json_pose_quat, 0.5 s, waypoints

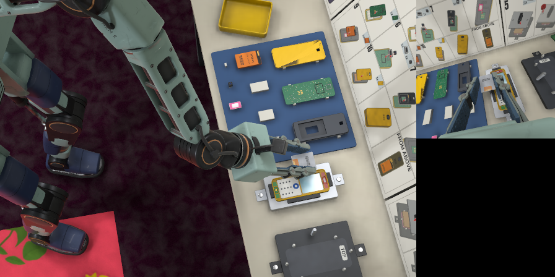R 707 -48 890, 65 27 -71, 37 -93 -1, 35. Camera 654 -508 2194, -10 34 -94, 98 18 -4
{"arm": {"position": [0.707, -0.048, 0.890], "rotation": [0.076, -0.909, -0.173, -0.372], "gripper": 0.035}}

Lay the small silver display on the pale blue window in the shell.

{"arm": {"position": [0.728, -0.077, 0.868], "rotation": [0.076, -0.908, -0.173, -0.373], "gripper": 0.032}}
